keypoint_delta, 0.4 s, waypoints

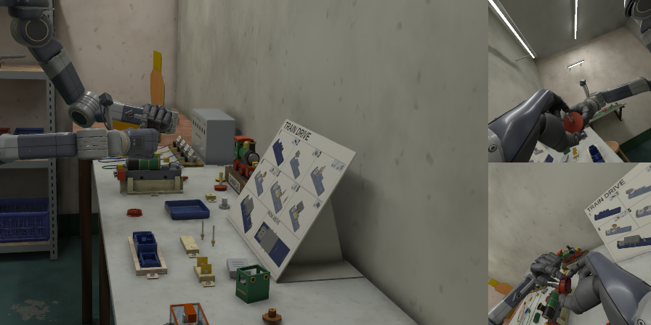R -251 298 1575, -18 17 97, 98 0 18, 22, tips 15 21 125, 15 71 125, 6 44 63, -10 42 56, -22 42 51. L -250 293 1592, -13 47 -87, -9 87 49, 23, tips 15 -20 125, 15 -73 125, 6 -44 67, -10 -42 59, -22 -40 54. Base. Camera 517, 1 22 98, 100 -5 0

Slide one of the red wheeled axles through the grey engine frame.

R500499501515501502485502497t501512498i501489498m500500500r500500500l500500500 L500500501499511505501489493t500509500i500491500m500500504r500500502l500500502 B500500500
